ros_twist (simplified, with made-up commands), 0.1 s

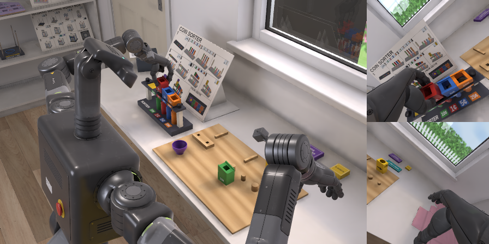R 418 -395 274, 0 0 -100, 100 0 0, 96, tips 15 -12 123, 21 106 124, 4 106 125, -13 107 122, -28 104 102. L 520 486 168, 0 0 -100, -100 0 0, 30, tips 15 -24 124, 24 -69 125, 6 -69 125, -10 -43 56, -22 -42 51. Base. Camera -201 -881 985, 43 72 -55, 85 -53 -3

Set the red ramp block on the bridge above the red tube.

right_twist: {linear: {x: 0.000, y: 0.000, z: 0.000}, angular: {x: 0.00, y: 0.00, z: 0.00}}
right_gripper: {position: 0.096}
right_thumb: {thumb_x: 0.000, thumb_y: 0.000, thumb_z: 0.000}
right_index: {index_x: 0.000, index_y: 0.000, index_z: 0.000}
right_middle: {middle_x: 0.000, middle_y: 0.000, middle_z: 0.000}
right_ring: {ring_x: 0.000, ring_y: 0.000, ring_z: 0.000}
right_little: {little_x: 0.000, little_y: 0.000, little_z: 0.000}
left_twist: {linear: {x: 0.003, y: -0.017, z: -0.017}, angular: {x: -0.03, y: -0.03, z: -0.04}}
left_gripper: {position: 0.015}
left_thumb: {thumb_x: 0.000, thumb_y: 0.000, thumb_z: 0.000}
left_index: {index_x: 0.000, index_y: 0.000, index_z: 0.000}
left_middle: {middle_x: 0.000, middle_y: 0.000, middle_z: 0.000}
left_ring: {ring_x: 0.000, ring_y: 0.000, ring_z: 0.000}
left_little: {little_x: 0.000, little_y: 0.000, little_z: 0.000}
cmd_vel: {linear: {x: 0.000, y: 0.000}, angular: {z: 0.00}}
